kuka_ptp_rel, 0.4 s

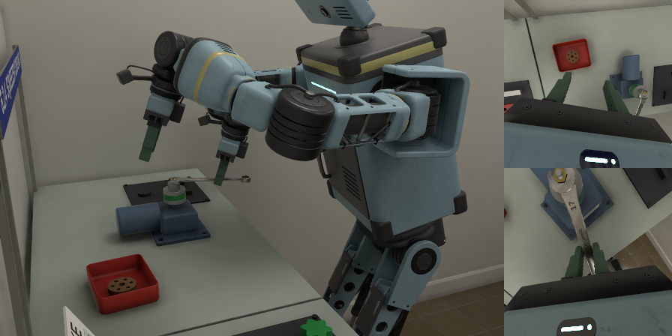R joints 100 19 -89 119 -110 101 116, 388 -50 142, 28 -12 -95, -31 -95 3, 18. L joints 108 33 -73 92 -102 95 47, 567 158 289, 33 -5 -94, -17 -99 0, 60. Torso joints 483. Base. Camera 575 1161 570, -21 -93 -31, -98 22 0

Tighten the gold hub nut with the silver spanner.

R: PTP_REL {A1 1.20, A2 -0.80, A3 -0.99, A4 -0.49, A5 0.58, A6 -0.51, A7 2.17}
R: GRIP(0.3)
L: PTP_REL {A1 0.15, A2 0.11, A3 0.09, A4 0.22, A5 0.05, A6 0.11, A7 0.09}
